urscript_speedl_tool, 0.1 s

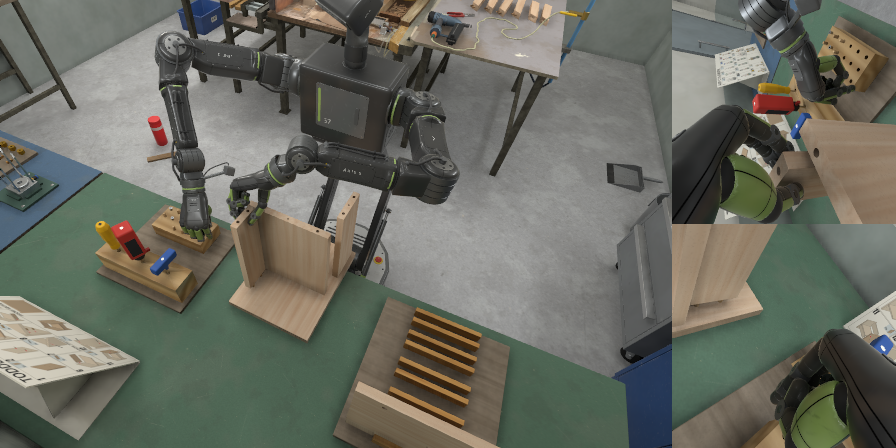R -321 880 666, 4 100 0, 10 -1 -99, 0, tips 21 44 80, 17 47 124, 6 44 75, -10 40 66, -22 39 60. L -178 686 577, -25 85 -47, 90 2 -44, 13, tips 16 -31 124, 24 -58 126, 6 -59 125, -11 -43 55, -22 -42 50. Base. Camera 1778, 4 77 64, 100 -6 0

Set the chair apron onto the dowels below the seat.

speedl(in_tool([0.000, 0.000, 0.000, 0.00, 0.00, 0.00]), a=5) # right
rq_move(255) # right
set_thumb([0.000, 0.000, 0.000]) # right
set_index([0.000, 0.000, 0.000]) # right
set_middle([0.000, 0.000, 0.000]) # right
set_ring([0.000, 0.000, 0.000]) # right
set_little([0.000, 0.000, 0.000]) # right
speedl(in_tool([0.015, 0.000, 0.021, 0.00, 0.00, 0.00]), a=5) # left
rq_move(255) # left
set_thumb([0.000, 0.000, 0.000]) # left
set_index([0.000, 0.000, 0.000]) # left
set_middle([0.000, 0.000, 0.000]) # left
set_ring([0.000, 0.000, 0.000]) # left
set_little([0.000, 0.000, 0.000]) # left
set_base([0.000, 0.000, 0.00])
